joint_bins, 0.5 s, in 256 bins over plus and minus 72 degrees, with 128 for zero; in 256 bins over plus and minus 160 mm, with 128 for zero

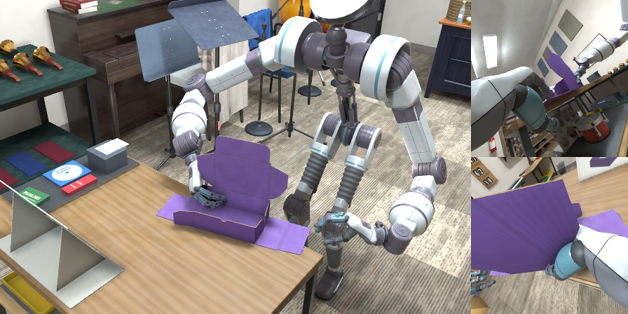R joints 58 54 -49 106 90 -43 43, 645 -116 837, -32 79 -52, 94 17 -30, 0, tips 16 45 153, 29 58 152, 6 68 153. L joints 5 23 12 106 127 -57 -98, 518 244 782, 55 -69 -47, -29 37 -88, 58, tips 21 -19 153, 30 -97 155, 6 -97 155. Torso joints 446. Base. Camera 1692 750 1841, -68 -52 -52, -62 78 2

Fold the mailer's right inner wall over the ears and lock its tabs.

128 128 128 128 128 128 128 0 128 128 128 128 128 128 128 128 128 131 124 122 126 124 131 125 123 128 128 128 128 128 128 128 128 128 128 128 128 128
